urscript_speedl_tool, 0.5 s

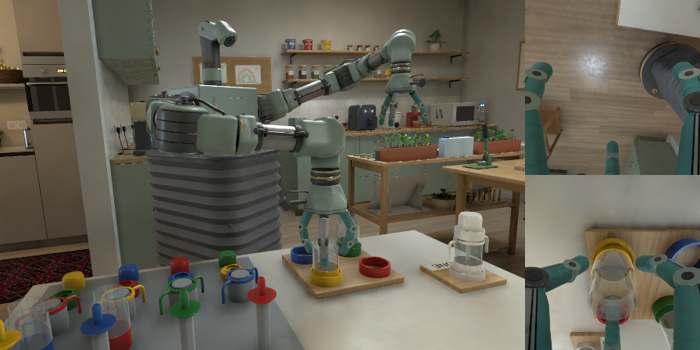R 124 291 702, 0 100 0, 25 0 97, 63, tips 0 -39 146, 34 20 146, -35 20 146. L 444 37 1144, 0 100 0, -60 0 -80, 142, tips 0 82 147, 71 -41 147, -71 -41 147. Base. Camera 373, -1 17 99, 100 4 0

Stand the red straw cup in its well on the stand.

speedl(in_tool([0.012, -0.009, -0.089, 0.00, 0.00, 0.03]), a=5) # right
rq_move(140) # right
set_thumb([0.000, 0.000, 0.000]) # right
set_index([0.000, 0.000, 0.000]) # right
set_middle([0.000, 0.000, 0.000]) # right
speedl(in_tool([0.000, 0.000, 0.000, 0.00, 0.00, 0.00]), a=5) # left
rq_move(0) # left
set_thumb([0.000, 0.000, 0.000]) # left
set_index([0.000, 0.000, 0.000]) # left
set_middle([0.000, 0.000, 0.000]) # left
set_base([0.000, 0.000, 0.000])
